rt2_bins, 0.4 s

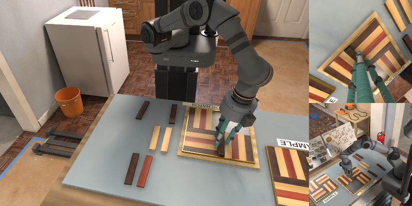R 498 229 46, 0 -16 -99, -4 -99 16, 35. Base. Camera 1062 117 667, -75 -17 -64, -19 98 -4

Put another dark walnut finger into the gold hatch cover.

0 132 131 128 128 128 128 203 128 128 128
